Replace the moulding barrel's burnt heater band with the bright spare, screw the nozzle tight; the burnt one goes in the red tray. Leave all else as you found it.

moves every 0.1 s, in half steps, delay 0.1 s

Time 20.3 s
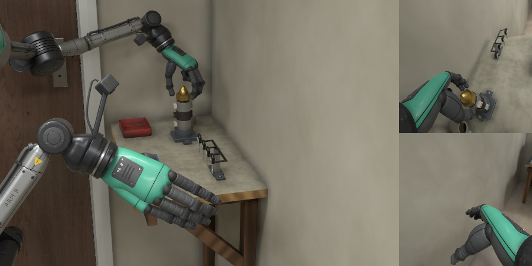C522 R493611467560557556565506424096t515488623i521606624m504606625r487607622l472604602e392641434 L485638670500600500407500537052t515487624i524420625m506420625r490460566l479461560e396599636

Lt500489500i500512500m500512500
Lt500499500i499501500m500501500
Lt501491498i499504499m500503499r500500499l500500499
L498500501t502477493i498510497m499509496r500500497l500500497
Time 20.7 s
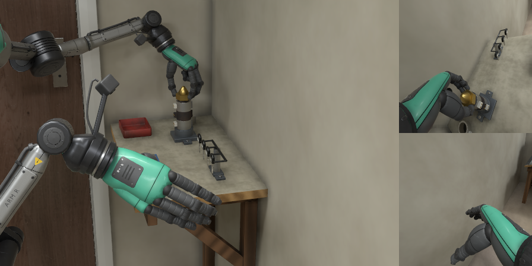C522 R494611467560558556565506424096t515488623i521606624m504606625r487607622l472604602e392641434 L485638670500600500407500537038t515480624i524427625m506427625r490460566l479461560e396599636

Lt504465487i498518495m499517494
Lr500500497l501499497
L500498502500488500500t504466487i498521494m500520493r500500497
L499496504500450500500l501499498
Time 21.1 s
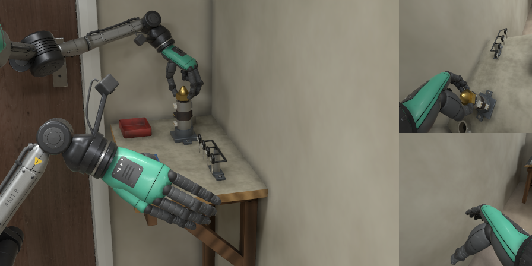C522 R493611467560557556565506424096t515488623i521606624m504606625r487607622l472604602e392641434 L485638670500600500407500537032t515475623i523428625m506428624r490460562l479460556e396599636

L501494504500414500500t503466487r500500497l500500498e424502525
L500494502500400500500t502467488i498519495m499518494l500500498
L500494502500398498500t502469488i498518495m498517494r500499497l500500498
L501496502500396498500t502471490i498517496m498516495l500499498
